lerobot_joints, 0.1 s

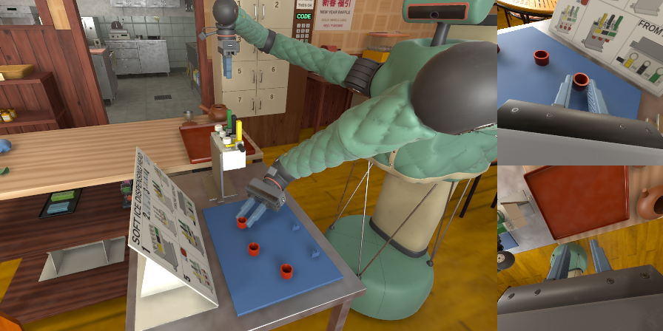R joints 120 70 -98 116 -72 104 -124, 625 -409 322, 0 0 -100, -15 -99 0, 36. L joints 108 17 -133 118 34 -95 -42, 766 66 29, 85 37 -39, 40 -92 1, 26. Torso joints 446. Base. Camera 993 564 519, -37 -78 -50, -91 42 1
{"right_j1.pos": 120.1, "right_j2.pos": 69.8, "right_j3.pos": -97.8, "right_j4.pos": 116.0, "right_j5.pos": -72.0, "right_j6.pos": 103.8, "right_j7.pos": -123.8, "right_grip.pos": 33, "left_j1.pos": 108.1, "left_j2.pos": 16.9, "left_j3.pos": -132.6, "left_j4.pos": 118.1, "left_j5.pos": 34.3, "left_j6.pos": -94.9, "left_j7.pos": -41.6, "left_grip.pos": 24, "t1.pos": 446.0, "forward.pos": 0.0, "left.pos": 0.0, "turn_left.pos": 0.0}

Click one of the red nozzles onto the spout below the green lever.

{"right_j1.pos": 120.1, "right_j2.pos": 69.9, "right_j3.pos": -97.8, "right_j4.pos": 116.0, "right_j5.pos": -72.0, "right_j6.pos": 103.8, "right_j7.pos": -123.9, "right_grip.pos": 33, "left_j1.pos": 108.9, "left_j2.pos": 15.0, "left_j3.pos": -131.2, "left_j4.pos": 121.7, "left_j5.pos": 33.9, "left_j6.pos": -96.9, "left_j7.pos": -41.3, "left_grip.pos": 0, "t1.pos": 446.0, "forward.pos": 0.0, "left.pos": -0.1, "turn_left.pos": 0.0}
